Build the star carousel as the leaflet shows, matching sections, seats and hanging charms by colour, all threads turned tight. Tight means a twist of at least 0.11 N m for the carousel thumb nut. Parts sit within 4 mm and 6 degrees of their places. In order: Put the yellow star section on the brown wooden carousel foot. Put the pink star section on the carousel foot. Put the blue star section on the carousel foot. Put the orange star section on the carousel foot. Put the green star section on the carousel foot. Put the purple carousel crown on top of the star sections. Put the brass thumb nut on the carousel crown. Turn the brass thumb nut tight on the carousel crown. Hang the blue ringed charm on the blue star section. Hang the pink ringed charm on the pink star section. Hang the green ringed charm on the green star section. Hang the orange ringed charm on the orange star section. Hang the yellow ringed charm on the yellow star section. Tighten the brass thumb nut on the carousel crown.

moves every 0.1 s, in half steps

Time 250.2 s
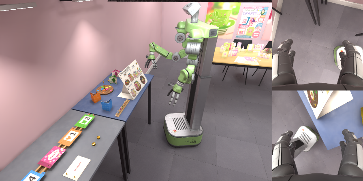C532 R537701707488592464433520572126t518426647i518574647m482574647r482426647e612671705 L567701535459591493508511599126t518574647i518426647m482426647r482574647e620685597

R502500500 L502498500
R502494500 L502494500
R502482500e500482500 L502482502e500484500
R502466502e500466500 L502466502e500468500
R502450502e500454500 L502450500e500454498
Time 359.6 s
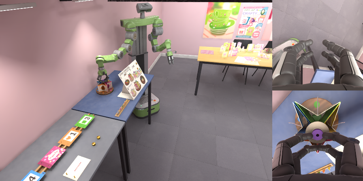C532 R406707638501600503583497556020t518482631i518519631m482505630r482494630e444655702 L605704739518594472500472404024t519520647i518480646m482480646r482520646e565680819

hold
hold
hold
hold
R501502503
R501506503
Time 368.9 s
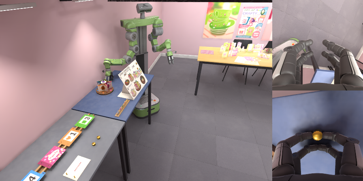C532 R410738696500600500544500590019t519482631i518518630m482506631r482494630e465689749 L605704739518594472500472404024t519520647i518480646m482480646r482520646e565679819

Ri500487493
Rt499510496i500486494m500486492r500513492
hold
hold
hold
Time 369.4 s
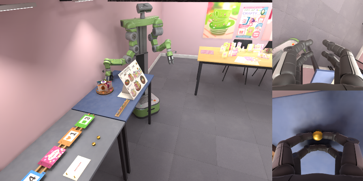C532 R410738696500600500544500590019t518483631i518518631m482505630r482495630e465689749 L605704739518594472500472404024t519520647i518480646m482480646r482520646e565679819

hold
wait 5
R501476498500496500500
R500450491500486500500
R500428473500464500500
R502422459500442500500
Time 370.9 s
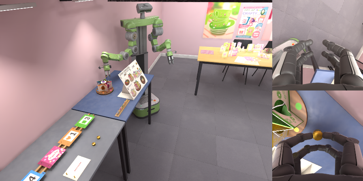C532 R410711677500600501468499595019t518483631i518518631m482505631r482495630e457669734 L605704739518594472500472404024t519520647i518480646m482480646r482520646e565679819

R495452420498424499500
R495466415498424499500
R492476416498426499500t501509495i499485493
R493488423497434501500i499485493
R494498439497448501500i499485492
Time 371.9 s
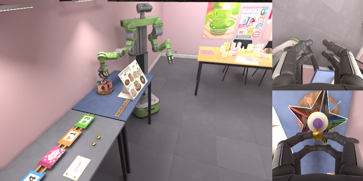C532 R408703650500600500410500544019t519483631i518518631m482505631r482495630e449654714 L605704739518594472500472404024t519520647i518480646m482480646r482520646e565679819

R494500490i499486493
R488502479i499486493
R490506480i499486493
R493506488497500501500i499485493
Ri499485493
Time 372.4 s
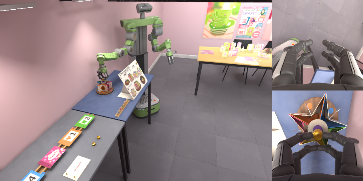C532 R406705646500600500410500544019t519483631i518518631m482505631r482495630e447653711 L605704739518594472500472404024t519520647i518480646m482480646r482520646e565679819

Ri499486493
Ri499486493
Ri499486493
Ri499485493
Ri499485493
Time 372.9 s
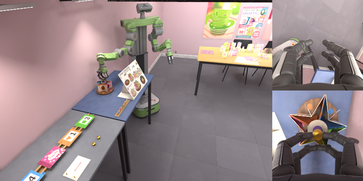C532 R405705646500600499410500544019t519483631i518518631m482505631r482495630e447654711 L605704739518594472500472404024t519520647i518480646m482480646r482520646e565679819

R501498503i499486493
R503498504
R503500504
R503502504i499485493
R501506503i499485493
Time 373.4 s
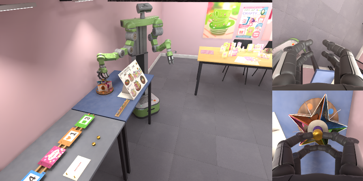C532 R406705646500600499410500544019t519483631i518518631m482505631r482495630e447654711 L605704739518594472500472404024t519520647i518480646m482480646r482520646e565679819

R501506503i499486493
R501506503
R501506503500500500500
R501504503
hold
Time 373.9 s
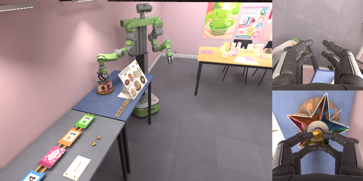C532 R406707646500600499410500544019t519483631i518518631m482505631r482495630e447655711 L605704739518594472500472404024t519520647i518480646m482480646r482520646e565679819

hold
hold
R504498502500516500500
R504498500500536500500
R508498497500558500500
R510498494500576500500
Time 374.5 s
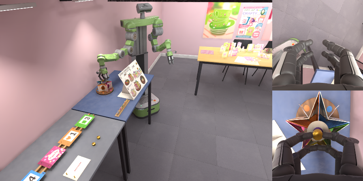C532 R406707645499600500422500563019t519483631i518518631m482505631r482495630e447656710 L605704739518594472500472404024t519520647i518480646m482480646r482520646e565679819

R509498491500596500500
R506498487500608500500
R503498484500616500500
R501498485500616500500
R496500485497618501500
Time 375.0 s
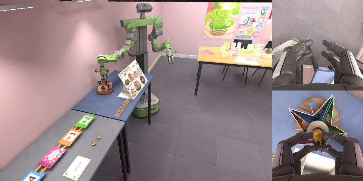C532 R408707642500600501505499600019t519483631i518518631m482505631r482495630e447658706 L605704739518594472500472404024t519520647i518480646m482480646r482520646e565679819

R494500486497618501500
R488498488500616500500
R487498491500616500500
R483498494500618500500
R481498497500618500500
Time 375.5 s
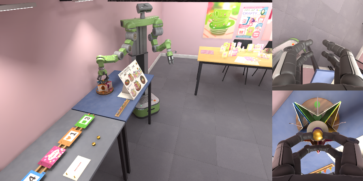C532 R405708638500600501589500545019t519484631i518518631m482505631r482495630e445658703 L605704739518594472500472404024t519520647i518480646m482480646r482520646e565679819

R481498502498616499500
R479498506499618502500
R482498509499618502500
R482498514500618500500
R485498517500618500500
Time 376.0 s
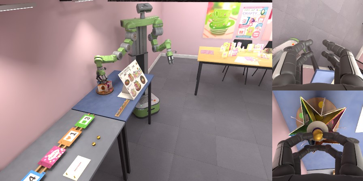C532 R401708638500600501584500446019t519484631i518518631m482505631r482495630e442658702 L605704739518594472500472404024t519520647i518480646m482480646r482520646e565679819

R489498519500616500500
R492498521499616502500
R496498522500616500500
R499498524500618500500
R502500523500618500500
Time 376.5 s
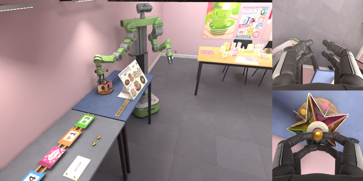C532 R399708642501600500495500400019t519484631i518518631m482505630r482495630e441662705 L605704739518594472500472404024t519520647i518480646m482480646r482520646e565679819

R507498521500616500500
R510498520500616500500
R514500518500616500500
R515498514500612500500
R513498509500590500500
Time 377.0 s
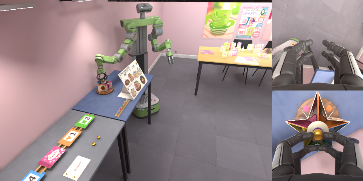C532 R401708646500600499412500452019t519484631i518518631m482505630r482495630e443668708 L605704739518594472500472404024t519520647i518480646m482480646r482520646e565679819

R511498505500566500500
R509498504500550500500
R509498504500546500500
R507498504500542500500
R505498504500526500500
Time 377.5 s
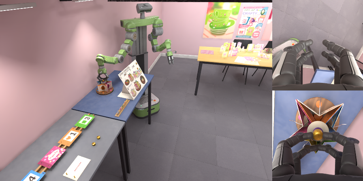C532 R404708647499600500400499499019t519484631i518518631m482505630r482495630e444670708 L605704739518594472500472404024t519520647i518480646m482480646r482520646e565679819

hold
R500498504498502499500
hold
hold
R500498504500498500500t500506497i500489495m500491495r500509495
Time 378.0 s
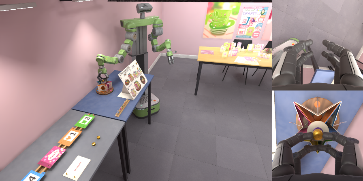C532 R404708647500600499400500504019t519484631i518518631m482505630r482495630e444670708 L605704739518594472500472404024t519520647i518480646m482480646r482520646e565679819

R500498504500494500500t500502499i500497499m500497499r500503499
R498498504500484500500t500499500i500501500m500501500r500499500
R496498503500472500500t500499500
R493498501500452500500t500498500i500502500m500502499r500498499
R491496500500428500500t500498499i500502499m500502499r500498499
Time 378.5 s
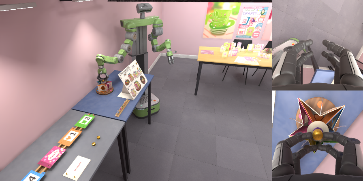C532 R403708647500600499401500484023t519481631i518520631m482507631r482493631e444669708 L605704739518594472500472404024t519520647i518480646m482480646r482520646e565679819

R486496497500402500500t500494500i500506500m500508500r500492500
R486494493500386500500t499492499i500509499m500516500r500485500
R487494489500380500500t499496500i500506500m500514500
R491494487500378500500t499500500i500502500
R494494486500378500500t500502500i500497500
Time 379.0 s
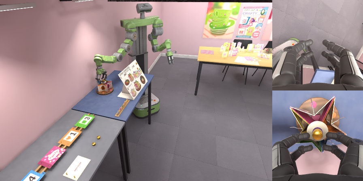C532 R399707644501600500458501409037t518475631i518528631m482522631r482479630e441663706 L605704739518594472500472404024t519520647i518480646m482480646r482520646e565679819

R498496486500376500500i500496500
R503496486498378499500
R507496486498378499500i500498500
R509496487497376501500
R512498488499378502500
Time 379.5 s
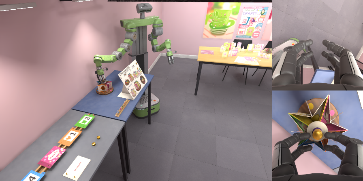C532 R400707639501600500562500421031t518476630i518524631m482523631r482477630e441658703 L605704739518594472500472404024t519520647i518480646m482480646r482520646e565679819

R515498492500378500500
R518496495500378500500
R520496501500378500500e513506502
R521498503500376500500e512512503
R519498507500376500500e509512504
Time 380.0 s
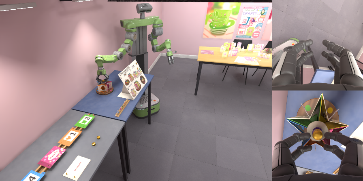C532 R404707638500600501598500518031t518476630i518523631m482523631r482477630e444658702 L605704739518594472500472404024t519520647i518480646m482480646r482520646e565680819

R517498511500378500500
R514498516500378500500
R514498518500376500500
R510498520500376500500
R506496521500378500500
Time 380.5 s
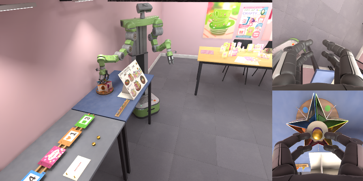C532 R408707641499600500529500596031t518476630i518523631m482523631r482477630e447660706 L605704739518594472500472404024t519520647i518480646m482480646r482520646e565679819

R500498522500378500500
R497498521500378500500
R493498519500376500500
R489498517500376500500
R488498516500378500500
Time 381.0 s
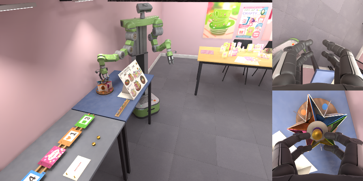C532 R406707645499600499428500569031t518476630i518523631m482523631r482477630e447658710 L605704739518594472500472404024t519520647i518480646m482480646r482520646e565679819

R488498512500386500500
R490496506500426500500e495476502 Le500502500
R496498505500470500500
hold
hold
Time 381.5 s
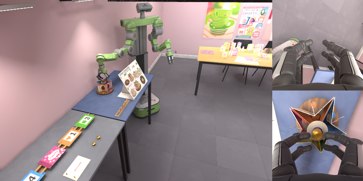C532 R404707647500600499402500522031t518476630i518523631m482523631r482477630e446655711 L605704739518594472500472404024t519520647i518480646m482480646r482520646e565679819

hold
hold
R503496504
R502496505
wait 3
Rt500505500i500495500m500495500r500505500
